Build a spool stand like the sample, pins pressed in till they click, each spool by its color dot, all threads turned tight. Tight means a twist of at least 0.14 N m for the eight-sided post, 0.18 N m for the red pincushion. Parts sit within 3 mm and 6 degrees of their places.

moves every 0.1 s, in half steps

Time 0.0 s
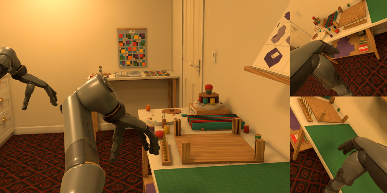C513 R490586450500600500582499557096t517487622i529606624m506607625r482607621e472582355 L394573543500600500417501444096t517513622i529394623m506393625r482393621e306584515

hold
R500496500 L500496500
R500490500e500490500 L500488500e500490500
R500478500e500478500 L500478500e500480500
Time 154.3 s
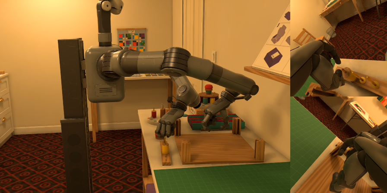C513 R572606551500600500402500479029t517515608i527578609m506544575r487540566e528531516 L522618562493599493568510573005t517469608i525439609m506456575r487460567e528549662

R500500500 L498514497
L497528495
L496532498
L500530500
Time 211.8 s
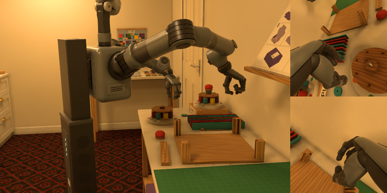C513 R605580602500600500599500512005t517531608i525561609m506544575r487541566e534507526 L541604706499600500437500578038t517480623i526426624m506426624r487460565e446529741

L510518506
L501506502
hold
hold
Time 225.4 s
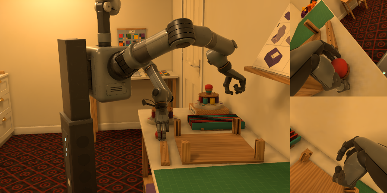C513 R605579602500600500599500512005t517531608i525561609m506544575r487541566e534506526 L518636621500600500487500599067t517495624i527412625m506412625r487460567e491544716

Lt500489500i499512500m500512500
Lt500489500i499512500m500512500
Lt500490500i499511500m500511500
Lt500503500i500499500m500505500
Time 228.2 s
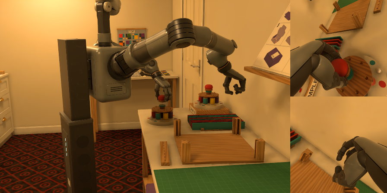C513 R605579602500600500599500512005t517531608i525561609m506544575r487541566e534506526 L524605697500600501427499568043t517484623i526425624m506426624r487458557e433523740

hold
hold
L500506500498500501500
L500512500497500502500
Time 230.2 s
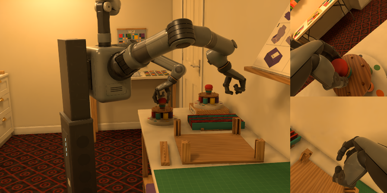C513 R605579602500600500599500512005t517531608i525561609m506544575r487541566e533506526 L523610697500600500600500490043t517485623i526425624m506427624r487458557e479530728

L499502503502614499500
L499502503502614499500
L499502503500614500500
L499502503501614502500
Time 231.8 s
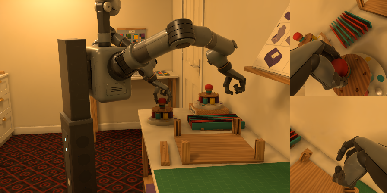C513 R605579602500600500599500512005t517531608i525561609m506544575r487541566e533506526 L524610697500600500400500504043t517484623i526425624m506426624r486457556e440508736

hold
hold
Lt500485498i499509499m500507498
L498502501498498501500t500494500i500503500m500503500
Lt500501500i500499500m500499500
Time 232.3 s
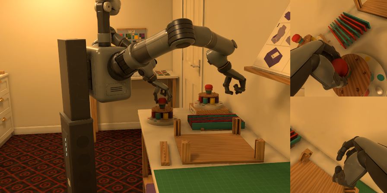C513 R605579602500600500599500512005t517531608i525561609m506544575r487541566e533506526 L524610697500600499400500505043t517484624i526424624m506425624r486457556e439508736

L498502501500496500500t500501500i500499500m500499500
L497504499500478500500t500502500i500498500m500498500
L497502499498456501500t500502500i500498500m500498500
L499500498500428500500t500505500i500495500m500495500r500500501e526526508
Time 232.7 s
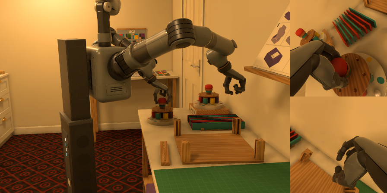C513 R605579602500600500599500512005t517531608i525561609m506544575r487541566e533506526 L524610697499600499401499488049t517487624i526421625m506422625r486457556e440510737

L499498498502404499500t500503500i501494500m500493500r500501505
L500498500502390499500i500496500m500495500r500503506
L503498498502388499500i500499500m500498500r500502507e610516478
L502500496503386501500r500501505
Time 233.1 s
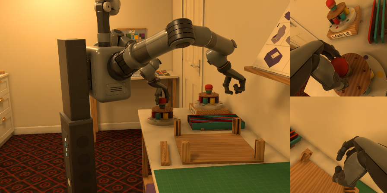C513 R605579602500600500599500512005t517531608i525561609m506544575r487541566e534506526 L524610698501600498436499423057t516490624i527416625m506416625r487460562e456515735

L500500496503384501500r500500504e603524466
L498500497503386501500e589522462
L499498498503386501500
L499500498500384500500
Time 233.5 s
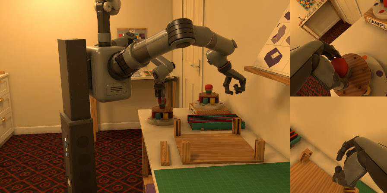C513 R605579602500600500599500512005t517531608i525561609m506544575r487541566e533506526 L523610697501600500515500401057t516490624i527417625m506416625r487460566e475520728

L501500497500384500500
L502500499500386500500e524532489
L502500499500386500500
L502500499500386500500e501526502
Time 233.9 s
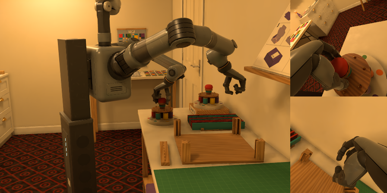C513 R605579602500600500599500512005t517531608i525561609m506544575r487541566e534506526 L524610697501600501585500447057t516490624i527417625m506416625r487460566e480529726

L502502499500388500500
L503500501499386498500
L501500502499386498500
L501500502500388500500
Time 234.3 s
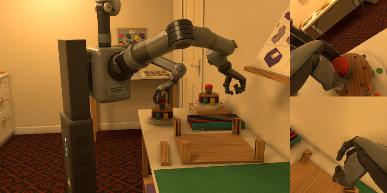C513 R605579602500600500599500512005t517531608i525561609m506544575r487541566e533507526 L524610696499600501596500529057t516490624i527417625m506416625r487460566e475534730

L501500502502388499500
L501500502501386497500
L499500503499386498500e414494536
L499500503499386498500
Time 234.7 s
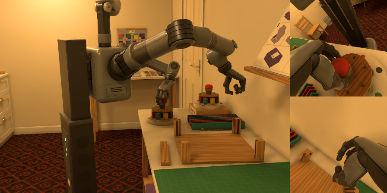C513 R605579602500600500599500512005t517531608i525561609m506544575r487541566e533507526 L524610697498600501543500590057t516490624i527417625m506416625r487460566e461536737

L499500503501384497500
L498500501501384497500
L498500501501388497500
L498500501501404497500
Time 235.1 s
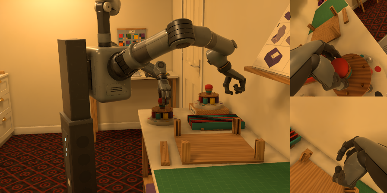C513 R605579602500600500599500512005t517531608i525561609m506544575r487541566e533506526 L524610697498600500460499592057t516490624i527417625m506416625r487460566e441532741

L499498498501424497500
L499498498499456498500
L499498498499484498500
R500500500
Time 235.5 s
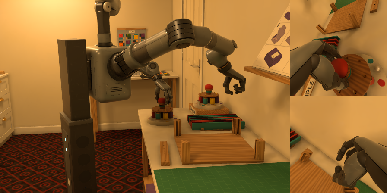C513 R605579602500600500599500512005t517531608i525561609m506544575r487541566e533506526 L524610697499600499430500571057t516490624i527417625m506416625r487460566e434528741

hold
Lt500498500i500502500m500502500
L497500499t500492500i499508500m500508500
L497498499502502499500t500488500i499512500m500512500
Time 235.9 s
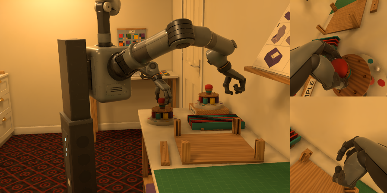C513 R605579602500600500599500512005t517531608i525561609m506544575r487541566e533506526 L524610697499600499430500571048t516486624i526422625m506421625r487460566e433528741

Lt500493500i499507500m500508500
Lt501497500i500498500m500498500
R500500500 Lt501490498i500501499m500500498r500500497
L500500500500504500500t502482497i500505499m500504498
L500500500500526500500i500506499r500500497
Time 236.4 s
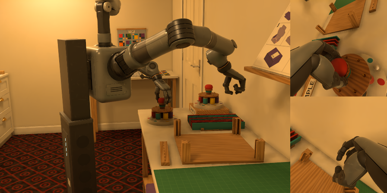C513 R605579602500600500599500512005t517531608i525561609m506544575r487541566e533506526 L524610698500600500431500572044t517483623i526423624m506424624r487459564e433528741

L501498497500554500500t501481497i499510499m500509498r500500497
L502500496500582500500i499511499m500510498r500500497e554522501
R501500497 L501500497500602500500r500500497
R501500497 L501500497500612500500r500500497
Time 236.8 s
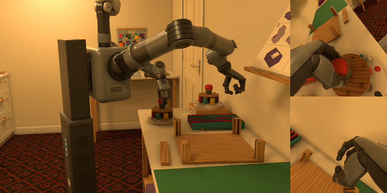C513 R605579602500600500599500512005t517531608i525561609m506544575r487541566e533507526 L524610697500600500479500598043t516483624i526424625m506425624r487459561e444533741

L499500498500614500500
L499500498500614500500t502480496m500508498r500499498
R500500500 L500500500501614502500e593502469
L500500500501614502500
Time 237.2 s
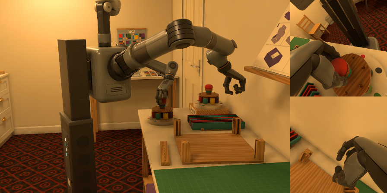C513 R605579602500600500599500512005t517531608i525561609m506544575r487541566e533506526 L524610697500600499559500581043t516483624i526424625m506425624r487459558e463536737

R500500500 L498500501501614502500r500499499
L498500501502614499500
L498500501502614499500
L498500501503616501500
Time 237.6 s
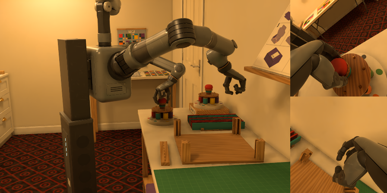C513 R605579602500600500599500512005t517531608i525561609m506544575r487541566e534506526 L524610697501600499599499511043t517483624i526424625m506425624r487458557e476534730

L499498503501614502500e530464476
L499498503501614502500
L499500503502612499500
L499500503500612500500
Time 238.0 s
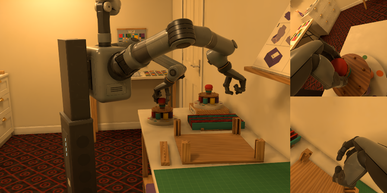C513 R605580601500600500599500512005t517531608i525561609m506544575r487541566e533506526 L524610697500600500574500433043t516483624i526424625m506425624r487458557e480527726

L499500503500612500500
L499500503500612500500
L499500503500614500500
L499500503500612500500e440458523
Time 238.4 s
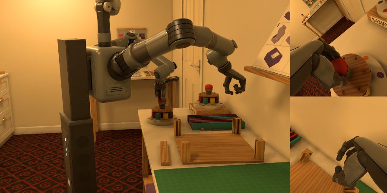C513 R605579601500600500599500512005t517531608i525561609m506544575r487541566e534506526 L524610697500600500499500400043t516484624i526424625m506425624r487458557e473519729

L499500503498612501500
L501500502498610501500
L501500502498610501500
L501500502498610501500e396484523
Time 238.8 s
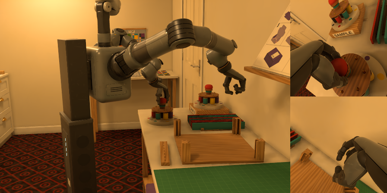C513 R605579602500600500599500512005t517531608i525561609m506544575r487541566e533506526 L524610697499600500426500433043t517484624i526424625m506425624r487458557e455513735

R499500498 L500502500497608499500
L500502500497596499500
L500500500497578499500e458488499
L501500502497546499500
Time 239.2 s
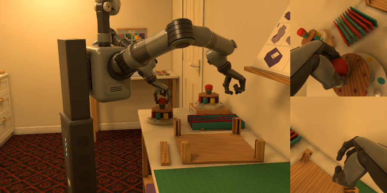C513 R605579602500600500599500512005t517531608i525561609m506544575r487541566e533506526 L524610697500600501400500498043t517483624i526424625m506425624r487458557e440510737

hold
hold
hold
Lt501484497i499508498m500507498
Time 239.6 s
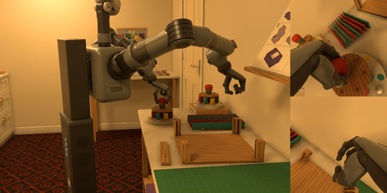C513 R605579601500600500599500512005t517531608i525561609m506544575r487541566e533506526 L524610697500600500400500505043t517483624i526424625m506425624r487458557e439510737

R501500502 L500500500500498500500t500493499i500503499m500503499
Lt500501500i500499500m500499500
L500500500500496500500t500501500m500499500
L500500500501480502500t500501500i500498500m500498500
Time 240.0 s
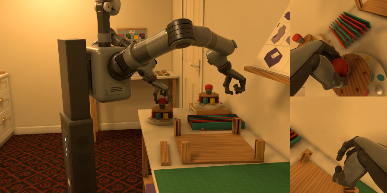C513 R605579602500600500599500512005t517531608i525561609m506544575r487541566e533506526 L524610697500600500400500503046t516485624i526422625m506423624r487458557e439510737

L500500500501458502500t500501500i500498500m500498500
L499500498500426500500t500504500i500496500m500496500e533522504
R500500500 L500500500500398500500t501505500i500495500m500495500r500501505
L500500500502386499500t501503500
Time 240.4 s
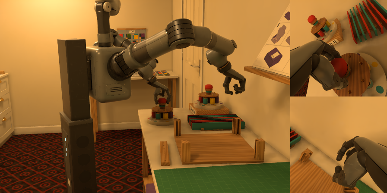C513 R605579602500600500599500512005t517531608i525561609m506544575r487541566e533507526 L524610698499600499411499454053t516489624i527419625m506419624r487458558e446513737

L502498499503386501500r500501505
L501498497503386501500r500501505
L499500498503386501500r500501504e603520462
L499500498503384501500r500500503
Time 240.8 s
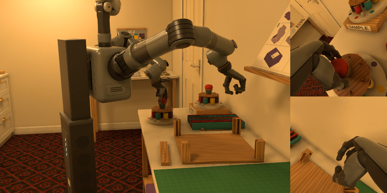C513 R605579602500600500599500512005t517531608i525561609m506544575r487541566e533506526 L524610697501600499475499403057t517490624i527417625m506417624r487460565e468518732

L501500497501384502500
L501502497501386502500r500500501e552538474
L499500498501386502500
L500500500500386500500i500501500e520530491
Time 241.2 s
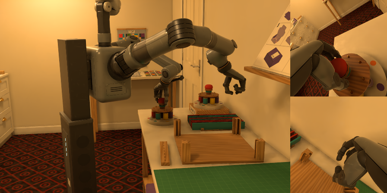C513 R605579602500600500599500512005t517531608i525561609m506544575r487541566e533506526 L524610697500600500557500418057t517490624i527417625m506417624r487460567e479526727

L502500499500386500500
L502500499500386500500
L500502500500386500500
L499502503502386499500
